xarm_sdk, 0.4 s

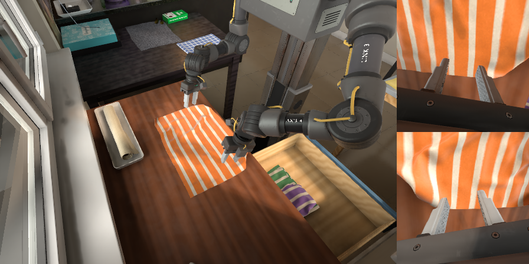R 407 -134 866, 23 13 -96, 93 27 26, 47. L 433 236 865, 23 -10 -97, -93 27 -24, 45. Camera 783 602 1606, -32 -57 -76, -86 51 -1
right.set_servo_cartesian([407.2, -134.1, 866.0, 165.1, -3.2, 107.1])
right.set_gripper_position(366)
left.set_servo_cartesian([432.6, 236.3, 865.4, -165.8, -1.6, -106.7])
left.set_gripper_position(347)

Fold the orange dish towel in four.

right.set_servo_cartesian([415.3, -135.0, 866.5, 167.0, -4.6, 104.1])
left.set_servo_cartesian([439.3, 236.3, 865.6, -168.0, -2.9, -104.9])
left.set_gripper_position(370)
